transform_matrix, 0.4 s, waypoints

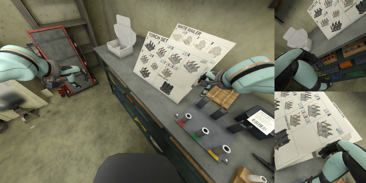R 423 -296 174, 8 -3 -100, 95 -29 9, 62, tips 13 2 105, 17 77 106, 4 76 105. L 454 258 178, 8 -3 -100, -90 42 -8, 32, tips 13 -17 105, 18 -61 106, 3 -61 105. Base. Head 0 43. Camera 146 -3 489, 63 0 -78, 0 -100 0
right matrix: 0.289 0.954 0.083 0.423 0.957 -0.288 -0.026 -0.296 -0.001 0.087 -0.996 0.174; gripper: 0.062; thumb: 0.013 0.002 0.105; index: 0.017 0.077 0.106; middle: 0.004 0.076 0.105
left matrix: -0.424 -0.902 0.077 0.454 -0.906 0.423 -0.033 0.258 -0.003 -0.084 -0.996 0.178; gripper: 0.032; thumb: 0.013 -0.017 0.105; index: 0.018 -0.061 0.106; middle: 0.003 -0.061 0.105
base: 0.000 0.000 0.000
head: 0.000 0.750

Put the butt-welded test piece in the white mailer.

right matrix: 0.289 0.954 0.083 0.423 0.957 -0.287 -0.028 -0.295 -0.003 0.088 -0.996 0.174; middle: 0.004 0.077 0.105
left matrix: -0.424 -0.903 0.076 0.454 -0.906 0.422 -0.034 0.259 -0.002 -0.083 -0.997 0.177; gripper: 0.031; thumb: 0.013 -0.017 0.104; index: 0.018 -0.061 0.105
base: -0.010 -0.024 0.033
